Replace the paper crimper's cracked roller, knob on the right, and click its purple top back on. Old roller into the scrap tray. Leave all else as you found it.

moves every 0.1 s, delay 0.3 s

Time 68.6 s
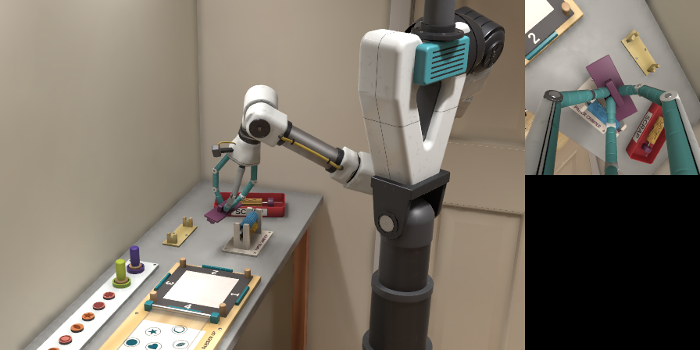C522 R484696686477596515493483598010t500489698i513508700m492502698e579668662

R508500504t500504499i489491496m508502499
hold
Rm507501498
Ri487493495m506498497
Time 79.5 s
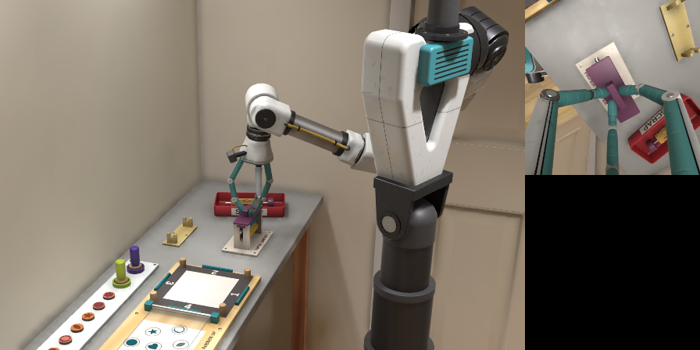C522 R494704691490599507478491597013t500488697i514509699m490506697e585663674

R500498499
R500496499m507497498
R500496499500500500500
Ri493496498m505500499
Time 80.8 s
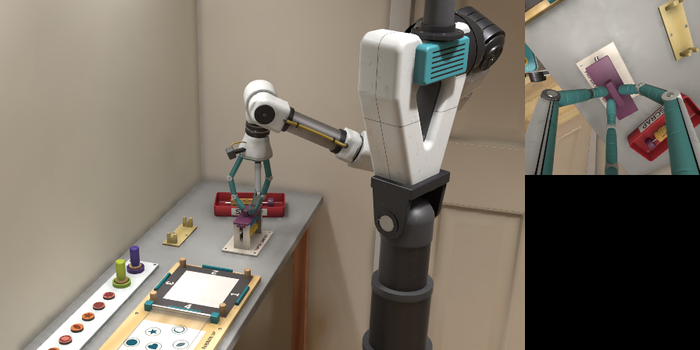C522 R494700691491599506478492597016t500485699i515508699m488504699e585662676

R515452494505500524500t500488501i509506500m488508501e556490519
R513459493504500522500t500490501i507504500e550496508
R510469494503500517500t500495500i503502500
R504482496502500510500
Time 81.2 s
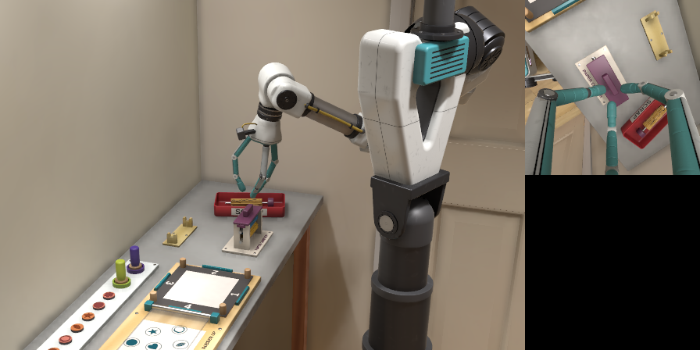C522 R496686691473596511481483597034t500476699i522512700m480510699e597657686

Rm499501500
hold
hold
hold
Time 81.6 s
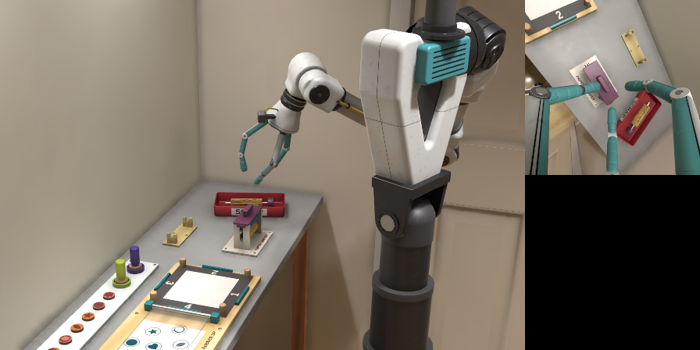C522 R497678690459590513484478596044t500472699i525514699m475514699e606657686

hold
hold
hold
hold
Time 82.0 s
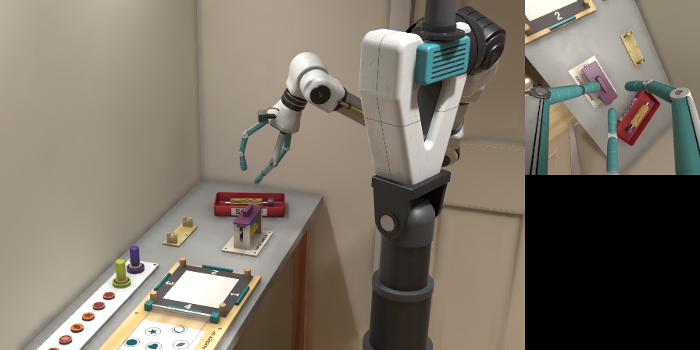C522 R497678690458590514484478596044t500471699i525514699m475514699e607657686

hold
hold
hold
hold
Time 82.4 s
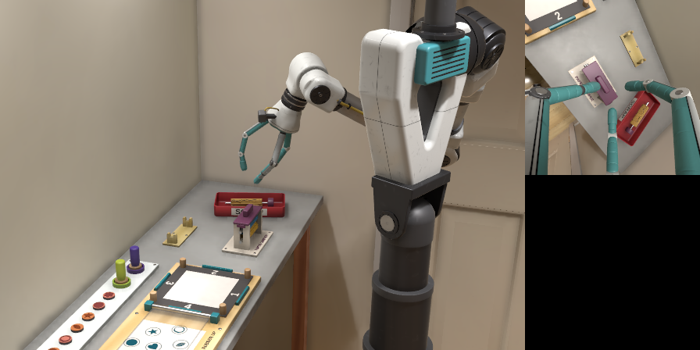C522 R497678690458590514484478596044t500471699i525514699m475514699e607657686

done
